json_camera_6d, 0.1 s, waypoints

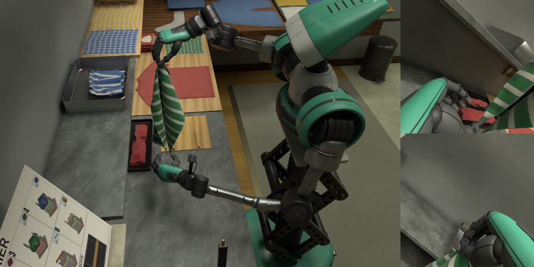R -133 -243 1248, -41 75 52, -88 -17 -44, 0, tips 15 44 122, 21 55 125, 4 55 125, -12 51 122, -28 53 109. L -131 90 1413, -13 -46 88, 99 -9 10, 34, tips 15 -23 124, 21 -71 125, 4 -72 125, -12 -72 121, -28 -74 109. Base. Camera 1210, 0 -75 -66
{"right": {"position": [-0.133, -0.243, 1.248], "rotation": [0.236, 0.639, -0.732, -0.883, -0.173, -0.436], "gripper": 0.000, "thumb": [0.015, 0.044, 0.122], "index": [0.021, 0.055, 0.125], "middle": [0.004, 0.055, 0.125], "ring": [-0.012, 0.051, 0.122], "little": [-0.028, 0.053, 0.109]}, "left": {"position": [-0.131, 0.090, 1.413], "rotation": [-0.036, -0.885, -0.465, 0.990, -0.094, 0.102], "gripper": 0.034, "thumb": [0.015, -0.023, 0.124], "index": [0.021, -0.071, 0.125], "middle": [0.004, -0.072, 0.125], "ring": [-0.012, -0.072, 0.121], "little": [-0.028, -0.074, 0.109]}, "base": [0.000, 0.000, 0.000]}

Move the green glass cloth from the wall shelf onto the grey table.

{"right": {"position": [-0.132, -0.244, 1.248], "rotation": [0.236, 0.641, -0.730, -0.884, -0.171, -0.436], "gripper": 0.000, "thumb": [0.016, 0.047, 0.122], "index": [0.020, 0.052, 0.124], "middle": [0.004, 0.054, 0.125], "ring": [-0.012, 0.051, 0.122], "little": [-0.028, 0.053, 0.109]}, "left": {"position": [-0.133, 0.081, 1.431], "rotation": [-0.035, -0.886, -0.462, 0.990, -0.093, 0.103], "gripper": 0.033, "thumb": [0.015, -0.023, 0.124], "index": [0.021, -0.071, 0.125], "middle": [0.004, -0.073, 0.125], "ring": [-0.012, -0.072, 0.122], "little": [-0.028, -0.074, 0.109]}, "base": [0.000, 0.000, 0.000]}
